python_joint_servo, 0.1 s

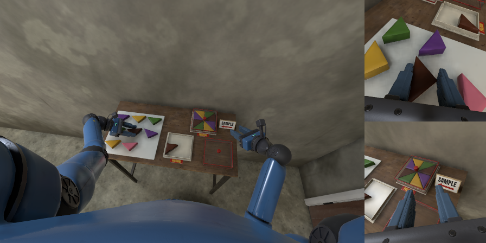R joints 17 -12 123 41 -73 132, 491 -198 194, 69 44 -58, 54 -84 0, 38. L joints 39 29 42 -132 99 -121, 503 346 40, 17 -80 -57, -98 -21 1, 43. Torso joints 743. Base. Camera 98 9 855, 53 7 -85, 13 -99 0
right.servo_j([0.305, -0.212, 2.145, 0.714, -1.281, 2.299])
right.gripper.move(0.038)
left.servo_j([0.676, 0.502, 0.734, -2.308, 1.734, -2.111])
left.gripper.move(0.043)
torso.move(0.743)
base.move(0.000, 0.000, 0.000)

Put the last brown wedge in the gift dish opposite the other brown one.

right.servo_j([0.307, -0.213, 2.145, 0.715, -1.282, 2.298])
left.servo_j([0.675, 0.473, 0.824, -2.300, 1.773, -2.066])
left.gripper.move(0.041)
